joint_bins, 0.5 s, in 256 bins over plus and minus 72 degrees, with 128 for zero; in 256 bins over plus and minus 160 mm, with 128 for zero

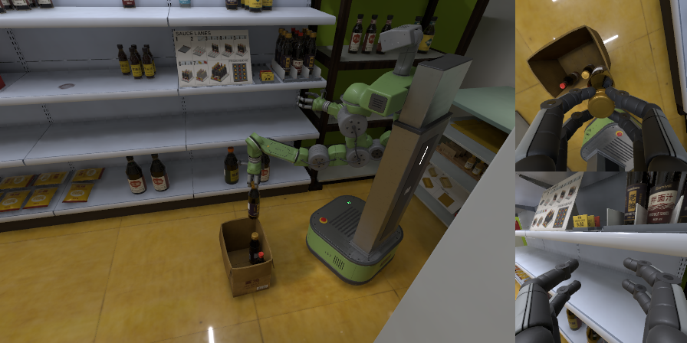R joints -34 -21 41 116 132 60 -84, 550 -6 856, 99 16 -1, 16 -99 0, 64, tips 18 -40 146, 18 41 146, -18 40 146, -18 -40 146. L joints 44 -20 84 42 50 -135 136, 377 483 560, -1 0 -100, 64 -77 0, 12, tips 20 13 144, 18 -15 145, -18 -16 145, -18 16 145. Torso joints 378. Base. Camera -497 1189 1489, 61 -51 -60, -62 -78 3

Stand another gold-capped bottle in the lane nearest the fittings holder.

113 130 115 108 111 102 166 130 128 128 128 128 128 128 128 128 128 128 128 128 104 151 114 123 133 120 120 0 128 128 128 128 128 128 128 128 128 128 128 128 128 128 128 128
